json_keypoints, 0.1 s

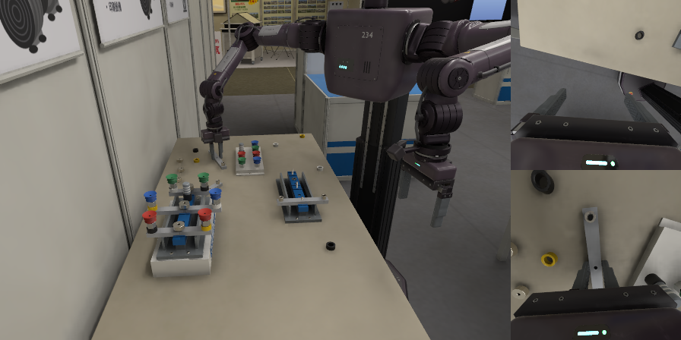R 348 -494 19, 0 0 -100, -94 35 0, 23. L 436 382 191, 0 0 -100, -52 -86 0, 110. Base. Camera 1149 624 609, -61 -66 -44, -73 68 -2
{"right": {"points": [347.7, -494.5, 138.5, 368.0, -501.8, 18.6, 327.6, -486.9, 18.5]}, "left": {"points": [436.0, 381.6, 310.7, 402.3, 326.0, 190.7, 469.6, 437.2, 190.7]}, "base": [0.0, 0.0, 0.000]}

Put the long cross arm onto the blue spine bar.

{"right": {"points": [347.6, -494.6, 138.6, 357.2, -498.0, 18.6, 338.4, -491.1, 18.6]}, "left": {"points": [435.5, 381.6, 310.8, 402.0, 326.0, 190.8, 469.3, 437.2, 190.8]}, "base": [0.0, 0.1, 0.000]}
